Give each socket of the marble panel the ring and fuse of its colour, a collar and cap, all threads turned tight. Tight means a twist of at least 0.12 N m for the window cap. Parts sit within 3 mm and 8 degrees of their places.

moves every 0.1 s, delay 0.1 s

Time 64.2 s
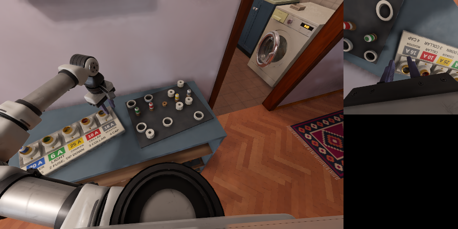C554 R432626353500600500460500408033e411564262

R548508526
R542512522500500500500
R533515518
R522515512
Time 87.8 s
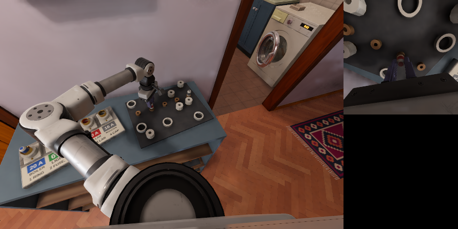C554 R474642373500600500460500408020e424575298

R495455498
R481454493e493481485
R466462487
R453477482
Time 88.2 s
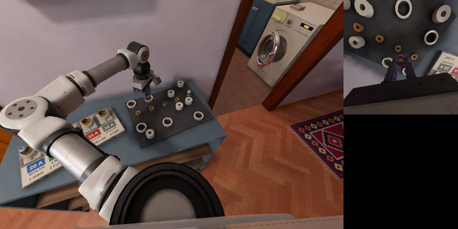C554 R468625371500600500460500408020e422567295

R447489480
R445497479
R444499479
R444500479
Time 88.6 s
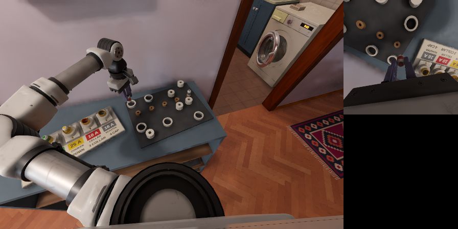C554 R447620363500600500460500408020e416564280

R444501479499500500500
R444501479
R444500479
R445500479
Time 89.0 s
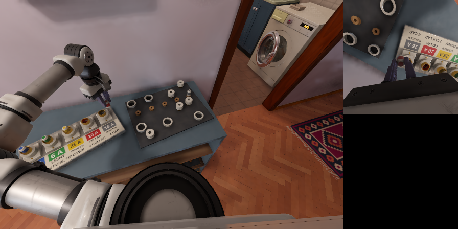C554 R424621355500600500460500408020e412565267

R446502480
R452504482
R460506485
R472507490
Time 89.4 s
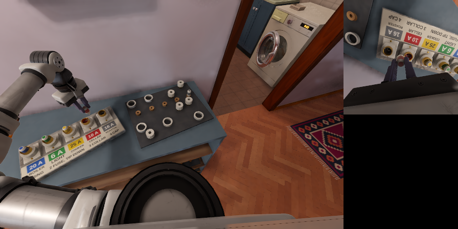C554 R403622347500600500460500408020e410566258

R483508494
R492505497
hold
hold
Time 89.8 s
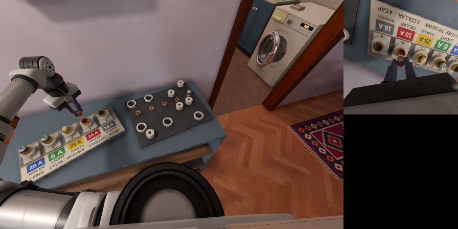C554 R396624345500600500460500408020e410568255

R500500500
R500501500
R500508500
R500515500
R501521499501500500500
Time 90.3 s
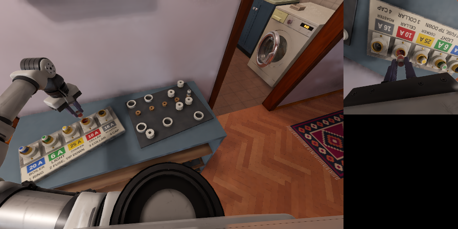C554 R396626345500600499460499408020e410568255

R501523499
R500520499
R500515501
R500511501
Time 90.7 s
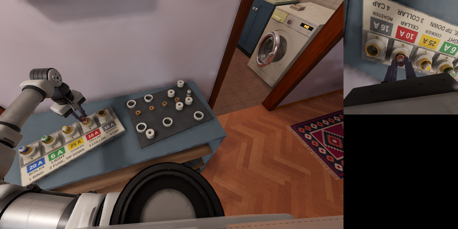C554 R396635345500600500460500408020e410573255

R500510500
R500506500
hold
hold
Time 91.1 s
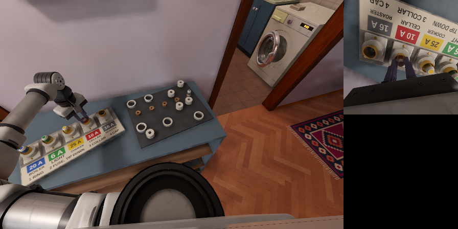C554 R396638345500600500460500408020e409575255

R500501500500500500513
hold
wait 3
R500500500
hold
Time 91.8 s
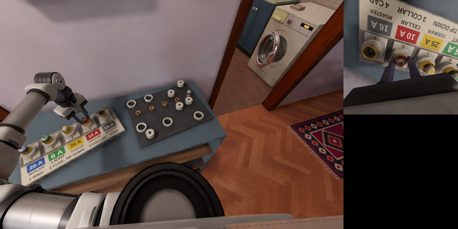C554 R396638345500600500460500408033e409575255

hold
R500492500
R502483501
R511475505
R524474510
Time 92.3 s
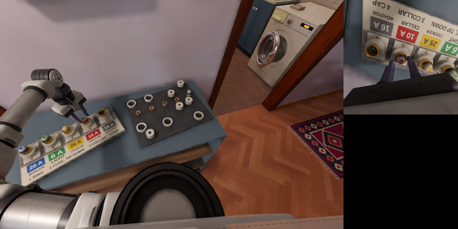C554 R397634345500600500460500408033e410573255

R537480516
R547490519e502497518
R552497521
R552499521
